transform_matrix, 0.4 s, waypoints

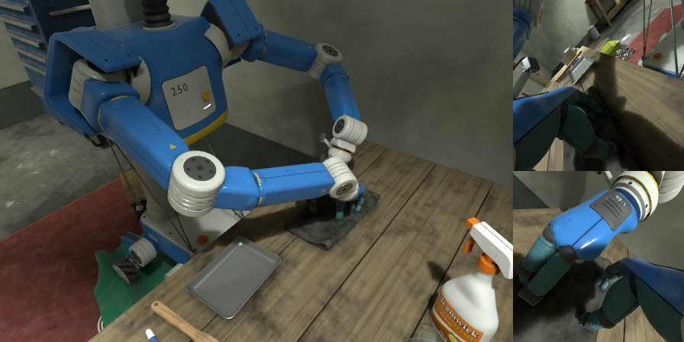R 545 132 18, 1 1 -100, 9 100 1, 60, tips 15 8 124, 21 83 125, 4 83 125. L 458 131 18, 1 -1 -100, 9 100 -1, 60, tips 15 -8 124, 21 -82 125, 4 -83 125. Base. Camera 809 -556 685, -53 62 -58, 79 61 -6
right matrix: -0.996 0.092 0.008 0.545 0.092 0.996 0.007 0.132 -0.008 0.008 -1.000 0.018; gripper: 0.060; thumb: 0.015 0.008 0.124; index: 0.021 0.083 0.125; middle: 0.004 0.083 0.125
left matrix: -0.996 0.089 0.009 0.458 0.089 0.996 -0.009 0.131 -0.010 -0.008 -1.000 0.018; gripper: 0.060; thumb: 0.015 -0.008 0.124; index: 0.021 -0.082 0.125; middle: 0.004 -0.083 0.125
base: 0.000 0.000 0.000

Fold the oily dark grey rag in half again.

right matrix: -0.996 0.091 0.002 0.545 0.091 0.996 0.002 0.132 -0.002 0.002 -1.000 0.009; gripper: 0.037; thumb: 0.015 0.011 0.125; index: 0.021 0.065 0.125; middle: 0.004 0.065 0.125
left matrix: -0.996 0.088 -0.001 0.458 0.088 0.996 -0.005 0.132 0.000 -0.006 -1.000 0.009; gripper: 0.044; thumb: 0.015 -0.007 0.125; index: 0.021 -0.065 0.126; middle: 0.004 -0.065 0.125
